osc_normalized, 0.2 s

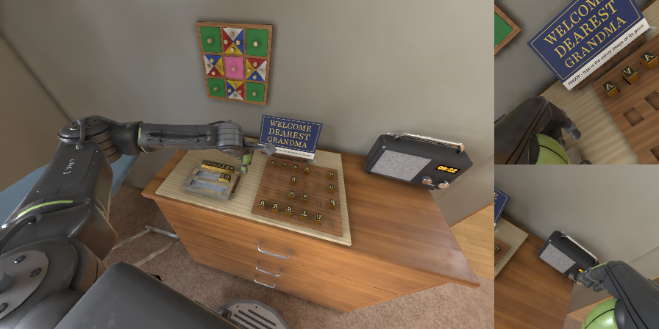R 437 -306 352, 0 0 -100, 100 0 0, 96, tips 15 -12 123, 21 106 124, 4 106 125, -13 107 122, -28 104 102. L 506 210 79, 0 0 -100, -99 -12 0, 16, tips 15 -25 124, 15 -70 125, 6 -43 73, -10 -40 66, -22 -39 59. Base. Head 24 45. Camera 97 32 534, 65 28 -71, 40 -92 0

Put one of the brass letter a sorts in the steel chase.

[0.000, -0.002, 0.000, 0.000, 0.000, 0.000, -1.00, 0.000, 0.000, 0.000, 0.000, 0.000, 0.000, 0.000, 0.000, 0.000, 0.000, 0.000, 0.000, 0.000, 0.000, 0.000, 0.161, -0.247, 0.000, 0.000, 0.000, 0.000, 0.66, 0.000, 0.000, 0.000, 0.000, 0.000, 0.000, 0.000, 0.000, 0.000, 0.000, 0.000, 0.000, 0.000, 0.000, 0.000, 0.000, 0.000, 0.000, 0.000, 0.000]
